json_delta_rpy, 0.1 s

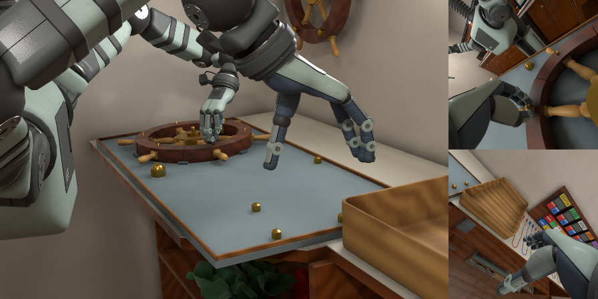R 441 -410 241, 0 1 -100, 100 7 0, 81, tips 13 -10 103, 18 89 104, 3 90 105, -11 90 102. L 414 390 63, -2 -4 -100, 57 82 -5, 8, tips 13 -29 104, 20 -49 105, 5 -50 105, -8 -36 47. Base. Camera 267 -1051 438, 11 96 -27, 99 -14 -7

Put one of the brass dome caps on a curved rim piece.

{"left": {"position": {"x": 0.0, "y": 0.2, "z": -0.6}, "grip": 0.00}}
